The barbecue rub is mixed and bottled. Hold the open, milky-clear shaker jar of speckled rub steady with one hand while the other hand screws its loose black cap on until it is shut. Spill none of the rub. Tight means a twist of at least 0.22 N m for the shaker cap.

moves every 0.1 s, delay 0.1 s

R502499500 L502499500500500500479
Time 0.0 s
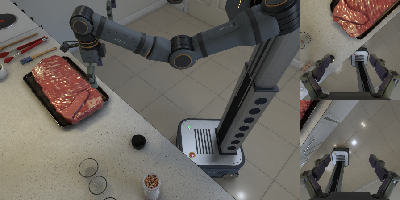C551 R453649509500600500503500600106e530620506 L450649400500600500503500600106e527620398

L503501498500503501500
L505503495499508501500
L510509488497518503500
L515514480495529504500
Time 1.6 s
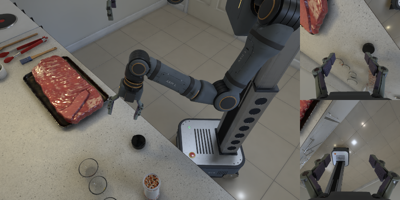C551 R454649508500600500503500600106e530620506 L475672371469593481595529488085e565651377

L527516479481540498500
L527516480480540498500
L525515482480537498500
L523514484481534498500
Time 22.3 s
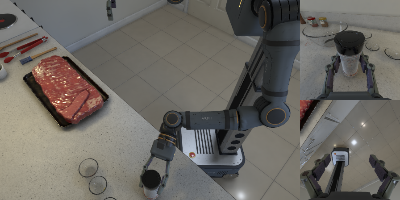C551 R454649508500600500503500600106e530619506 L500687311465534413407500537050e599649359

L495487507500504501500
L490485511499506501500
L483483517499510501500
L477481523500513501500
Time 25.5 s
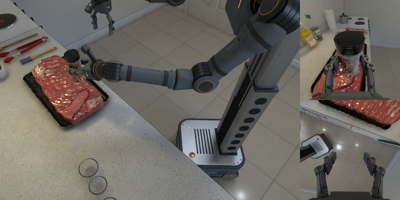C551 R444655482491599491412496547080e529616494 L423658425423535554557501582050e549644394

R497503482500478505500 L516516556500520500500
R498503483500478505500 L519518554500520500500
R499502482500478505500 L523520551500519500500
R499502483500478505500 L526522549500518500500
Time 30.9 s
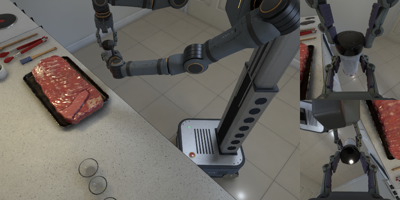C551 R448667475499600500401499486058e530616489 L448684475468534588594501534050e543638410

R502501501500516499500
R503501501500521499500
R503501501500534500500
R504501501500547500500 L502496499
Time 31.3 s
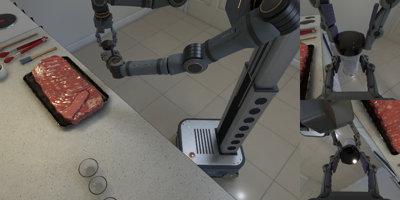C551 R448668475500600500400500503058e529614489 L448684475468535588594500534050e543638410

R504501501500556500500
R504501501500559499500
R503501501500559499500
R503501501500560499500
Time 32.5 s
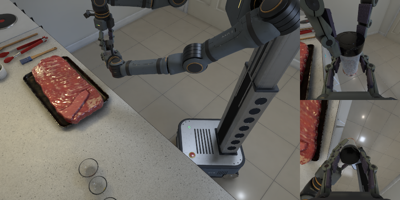C551 R448668475500600500554501584058e529614489 L448684475468536588594500534050e543638411

R504501502500559500500
R504501502500559500500
R504501502500559500500
R503502502500560499500
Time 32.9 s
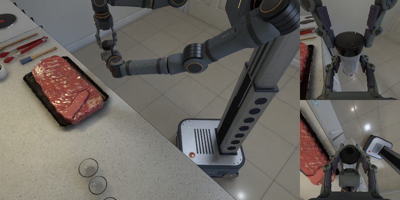C551 R448668475499600500597501525058e530614489 L448684475468535588594501534050e543638411

R503502502500560499500
R504501502500560500500
R504501502500559500500
R505501502500558500500
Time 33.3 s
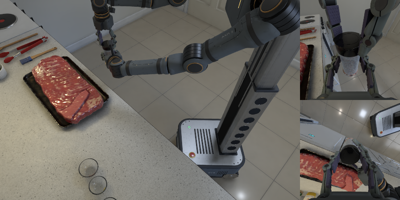C551 R448668475500600500588500453058e529614489 L448684475468535588594501534050e543638411

R504501502500548499500
R504501502500536499514
R504501502500521500500
R504501501500509500500
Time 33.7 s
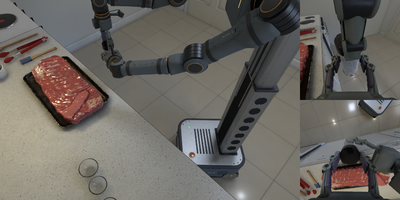C551 R448668475500600500545500411058e529613489 L448684475468535588594501534050e543638411

R503499500500491500500
R503499500500475500500
R503499500500460500500
R503499501500451500500
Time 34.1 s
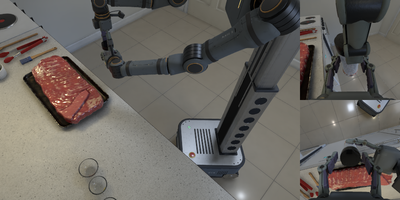C551 R448669475500600500549500413072e529614489 L448683475468534588594500534050e543638410

R503498500500446500500
R503498501500445500500
R503498500500444500500
R503499500500444500500
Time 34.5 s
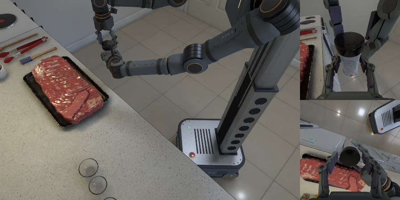C551 R448669475500600500592500460072e529614489 L448683475468534588594500534050e543638410

R503498500500444501500
R503498500500444501500
R503499500500444500500
R503499500500446500500
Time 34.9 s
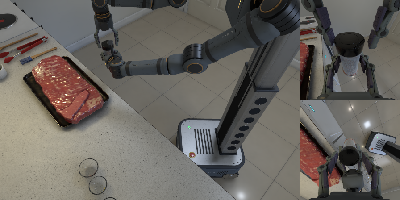C551 R448669475499600500596501529072e530615489 L448683475468534588594500534050e543638410

R502498501500455500500
R503499501500467500479
R503499501500481500500
R503499500500491500500
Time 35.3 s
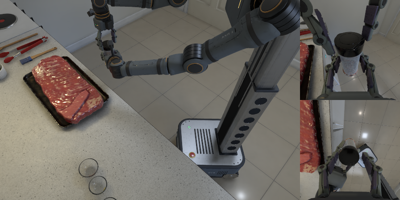C551 R448669475500600500564500577071e529614489 L448683475468534588594500534050e543638410

hold
R504499501501499500500
hold
hold
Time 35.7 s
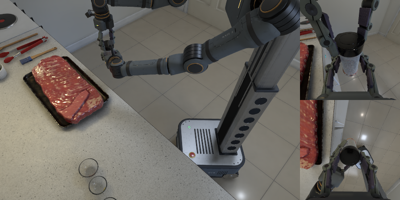C551 R448669475500600499557501582058e529614489 L448684475468534588594501534050e543638411

R504499501500501500490
hold
hold
hold
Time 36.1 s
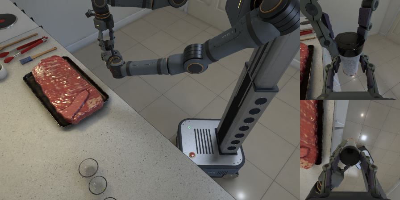C551 R448669475499600499557501582057e530615489 L448684475468534588594501534050e543638411

R503499501501513499500
R503499501501526499500
R504499501500542500500
R504499501500551500500
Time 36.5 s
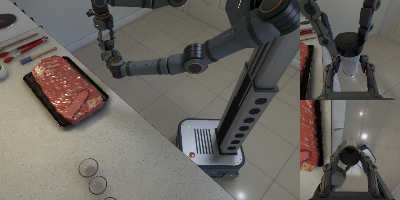C551 R448669475500600500567500574057e529614489 L448684475468534588594500534050e543638410

R504499501500557500500
R504500501500559499500
R504500501500560499500
R504500501500559499500
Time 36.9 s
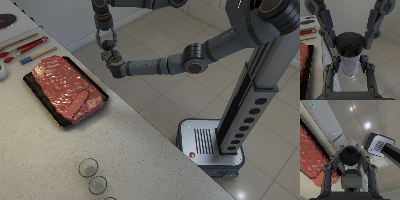C551 R448669475499600500598501517057e530615489 L448684475468534588594500534050e543638411

R504499501500553499500
R504499501500546499500
R504499501500538499500
R504499501500531499500
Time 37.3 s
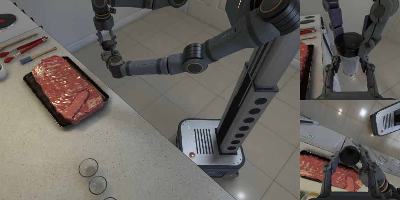C551 R448669475499600500588501453057e530615489 L448684475468535588594500534050e543638411

R504499501500524499500
R504499501500518499500
R504499501500511499500
hold
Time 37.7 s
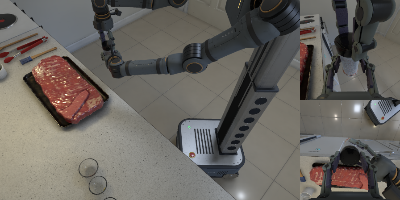C551 R448669475499600500569501427057e530614489 L448684475469535588594500533050e542637410

hold
hold
R503499501500501500528
hold
hold
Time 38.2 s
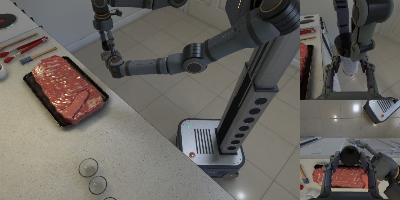C551 R448669475499600500566501425057e530615489 L448683475469535588594500533050e542637410

hold
hold
hold
R503497501
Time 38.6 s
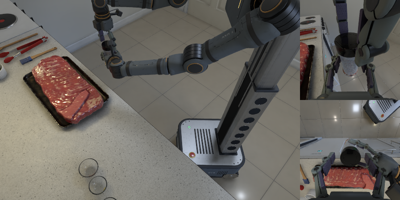C551 R448669475499600500565501424085e530614489 L448683475468534588594500534050e543638410

R503493501
R502487505498501502500
R500480511497501505500
R499477523495501508500
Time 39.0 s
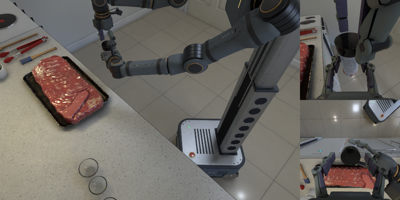C551 R448667476499600500565500424085e530615489 L448683475468534588594500534050e543638410

R498477534494501512500
R499480545494501516500 L501496498500499500500
R501482552494500518500 L498494495500498500500
R503485552495499518500 L492489487500496500500
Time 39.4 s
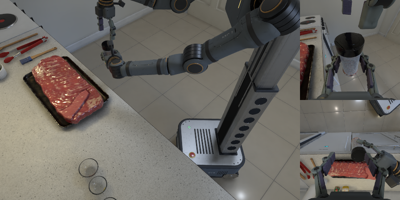C551 R447659486485599493564504423085e535626495 L448683475468534588594500534050e543638410

R504487547496499516500 L485482477500494500500
R504490536497500513500 L478476467500492500500
R503492525498500510500 L473471460501489500500
R503495514 L471468455501487501500
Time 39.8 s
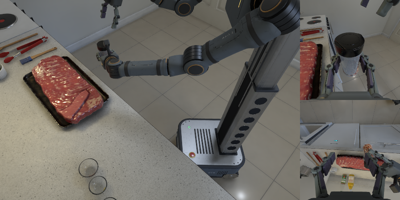C551 R448655504465593487562513423085e542636508 L442678468462535586591500541050e543638408

L473467453501485501500
L475468450500483501500
R502499500500500500500 L478469448500482500500
L482471446500480500500
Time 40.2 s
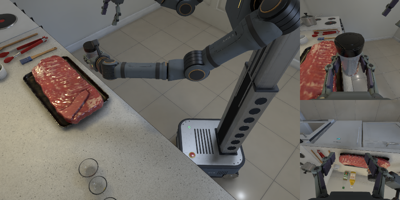C551 R448654507460591487562516423085e545638511 L431667451447534578583500556050e543640401

L487474444501479500500
L492478444500478501500
L497481444500478501500
L502485444500477500500
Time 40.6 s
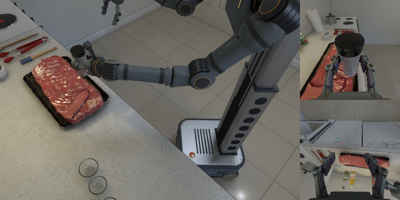C551 R448654508460591486562515423085e545638512 L425658431429534562566500575050e547643395

L506489445500477500500
L511492446500477500500
L516495446500477501500
L521498446500477501500
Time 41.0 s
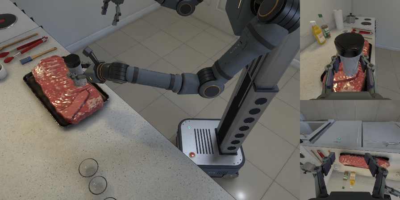C551 R448654507460591486562515423085e545638512 L426654411415535540542500591050e555648388

L525500447500477501500
L529503448500477501500
L533505449500477501500
L537509449499477500500
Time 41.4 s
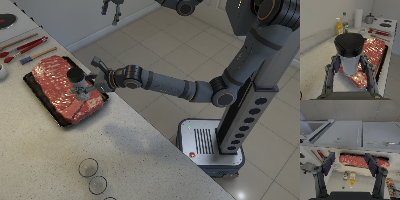C551 R449654507460591486562515423085e545638512 L434654391407534514515499599050e567653381

L539511450499478500500
L540513451499478500500
L541515452500478500500
L541516452500477499500
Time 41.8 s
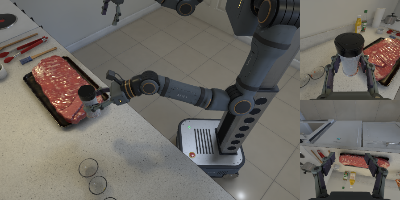C551 R449654507460591486562515423085e544638512 L447657373407534489488500599050e580654373

L542517452500477499500
L541518452499477500500
L542519452499477500500
L541518452499476500500
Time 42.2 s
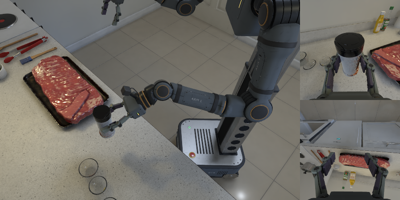C551 R449654507460591486562515423085e544638512 L461664356413535464462499592050e591653366

L541517452500476500500
L541518453500476500500
L541518454499476500500
L542517455499476500500
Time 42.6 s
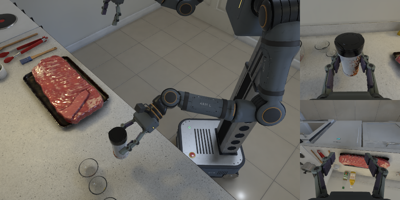C551 R449654507460591486562515423085e544638512 L475670338426535442438498578050e598650360

L542518456499476500500
L541518459499477500500
L539520462499479499500
L534519469499481499500
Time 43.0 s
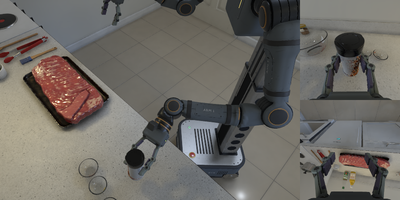C551 R449654507460591487562516423085e544638512 L489677322446534423418498557050e600648357

L528519476499485499500
L521517484500489499500
L514514491500493499500
L508509497
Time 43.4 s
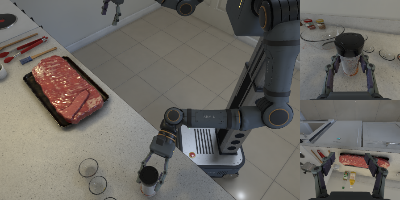C551 R449654507460591487562516423085e544638512 L498684312462534414409499540050e600648357

hold
hold
hold
hold
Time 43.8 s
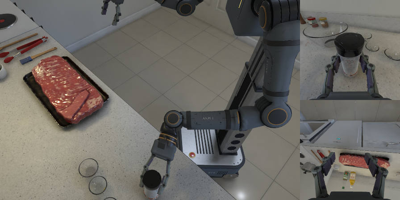C551 R448654507460591487562516423085e544638512 L500687311464534413407499538050e600648358

hold
R501499501
R500500502 L500498501
hold
hold
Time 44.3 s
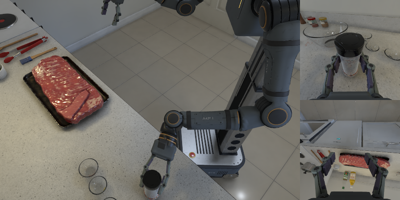C551 R448654507460591487562516423085e544638512 L500687311464534413407499538050e600648358

hold
hold
L501499501
L501501501500500499500
L500503501
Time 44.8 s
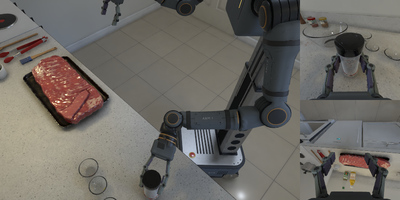C551 R448654507460591487562516423085e544638512 L500687311464534413407499538050e600648358

L500504501
L501504501
L501504501
L501498501
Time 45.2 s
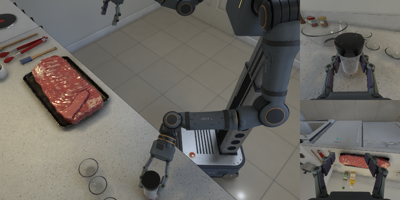C551 R448654507460591487562516423085e544638512 L499688311465534413407500538050e599649359

hold
L501498500
hold
L502498501
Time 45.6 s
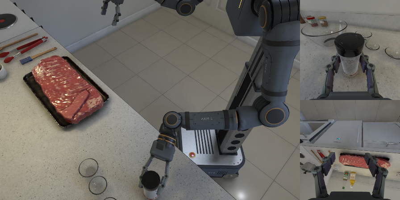C551 R448654507460591487562516423085e544637512 L499688311465535413407500538050e599649359

hold
L502498501499500500538
hold
hold
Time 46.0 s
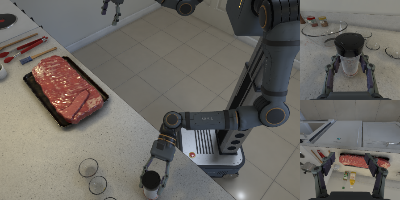C551 R448654507460591487562516423085e544638512 L500688311465534413407501538051e599649359

L501499501
hold
hold
hold
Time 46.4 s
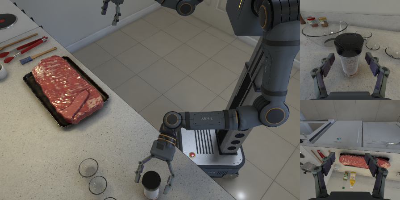C551 R448654507460591487562516423085e544638512 L499688311465534413407501538088e599649359

L503497504
L505495509
L508490519
L512486529
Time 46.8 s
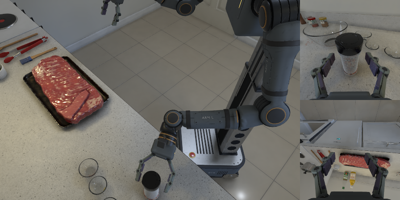C551 R448654507460591487562516423085e544638512 L500687313465534413407501538088e600649360

L516479538
L517474542
L516473539
L513475532
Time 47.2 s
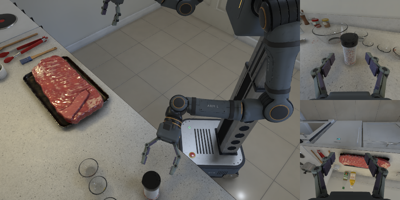C551 R448654507460591487562516423085e544637512 L506680326464534413408500538088e606651365

L509480522
L507486513
L504492507
hold
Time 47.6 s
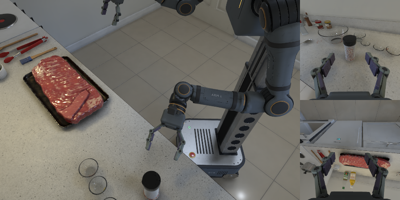C551 R448654508460591487562516423085e544637512 L509674334465534413407501538088e610653372

hold
L501499500
hold
hold
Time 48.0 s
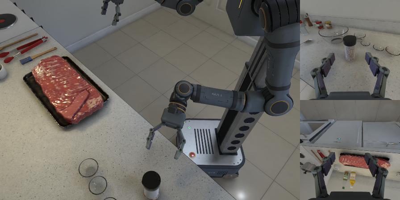C551 R448654508460591487562516423085e544637512 L509673334465534413407501538088e610653373

hold
hold
hold
hold
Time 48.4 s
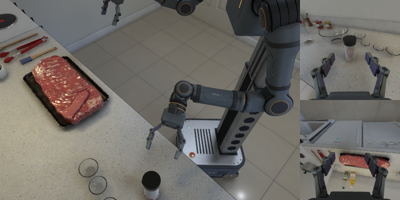C551 R448654508460591487562516423085e544637512 L509673334465534413407501538088e610653373

done
